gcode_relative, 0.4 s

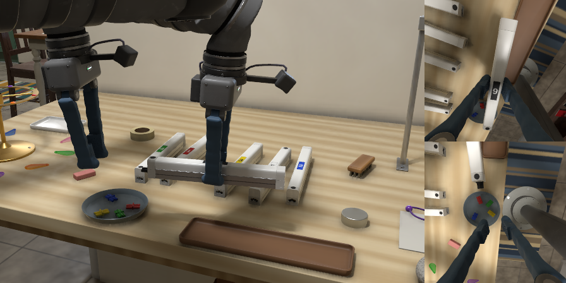R 325 175 121, 9 -5 -99, -47 -88 0, 26. L 505 90 98, -7 4 -100, -53 -85 0, 20. Camera 261 -555 410, 32 88 -35, 94 -35 0

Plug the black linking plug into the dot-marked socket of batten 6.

T1 G91 G1 X-20.1 Y-40.4 Z4.0
T2 G91 G1 X31.2 Y-54.4 Z-30.7 A0.0 B0.0 C-5.2 S0.1
